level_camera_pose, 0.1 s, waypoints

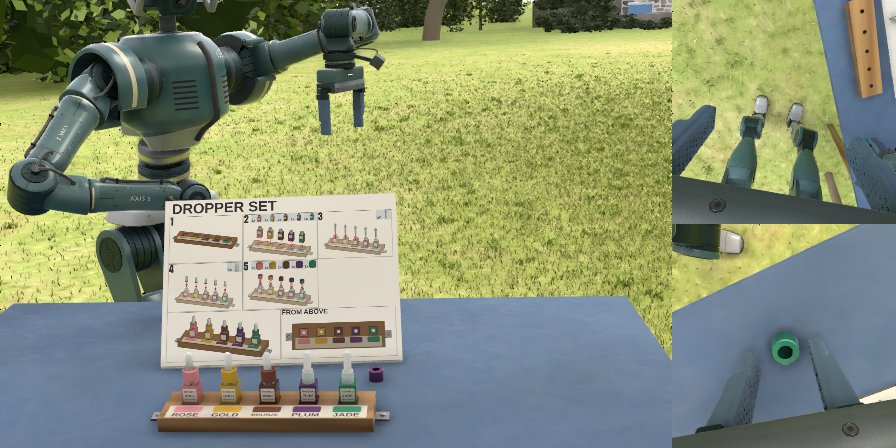R -301 578 1679, 0 100 0, 96 0 -26, 42. L 3 262 1827, 0 100 0, -58 0 -82, 110. Base. Camera 612, -1 25 97, 100 4 0
R425644670500600500596500474042 L501565707500600500442500418110 B500500500

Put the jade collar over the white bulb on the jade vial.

R425648670 L501566707
